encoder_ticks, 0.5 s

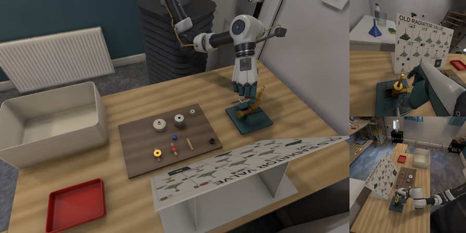R joints 35 2 92 -25 -87 63, 604 -312 127, 32 12 -94, 44 -90 4, 36, tips 15 12 124, 15 82 126, 6 43 74, -10 40 66, -21 39 60. Torso joints 301. Base. Camera 703 -825 584, -41 45 -79, 75 67 -1
2446,2065,3090,1763,1057,2764,36,15,12,124,15,82,126,6,43,74,-10,40,66,-21,39,60,301,0,0,2048

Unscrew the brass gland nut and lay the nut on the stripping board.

2454,2056,3031,1773,1114,2759,24,15,19,124,15,72,126,6,43,74,-10,40,66,-21,39,60,301,0,0,2048
